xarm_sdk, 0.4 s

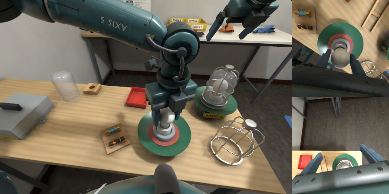R 609 -206 274, 52 10 -85, 21 -98 2, 110. L 345 -18 118, 0 0 -100, 46 -89 0, 55. Base. Head 7 42. Camera 112 11 405, 74 10 -67, 13 -99 0
right.set_servo_cartesian([608.7, -205.7, 273.7, 178.9, -31.6, 12.9])
right.set_gripper_position(849)
left.set_servo_cartesian([345.0, -17.8, 118.4, 179.8, 0.2, 27.4])
left.set_gripper_position(422)
base.move(0.0, 0.0, 0.0)
head.move(7.4, 42.0)

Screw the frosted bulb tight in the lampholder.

right.set_servo_cartesian([608.6, -205.8, 273.6, 178.9, -31.6, 12.9])
left.set_servo_cartesian([344.7, -17.9, 118.6, 180.1, 0.1, 27.4])
left.set_gripper_position(333)
